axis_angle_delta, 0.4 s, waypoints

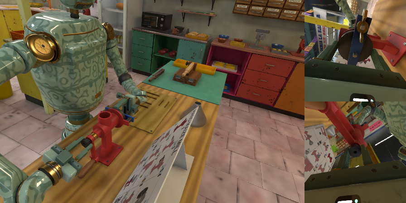R 324 -360 151, 13 99 0, -92 12 38, 31. L 349 -160 150, -13 -99 1, 0 -1 -100, 90. Base. Camera 645 -735 622, -21 83 -51, 95 30 10

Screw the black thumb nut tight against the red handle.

right position: 0.1 0.0 0.1; rotation: 0.14 0.99 0.00 47.9; gripper: 0.0
left position: 0.0 0.1 0.0; rotation: 0.50 0.60 0.62 0.1; gripper: 8.0
base: 0.0 0.0 0.0
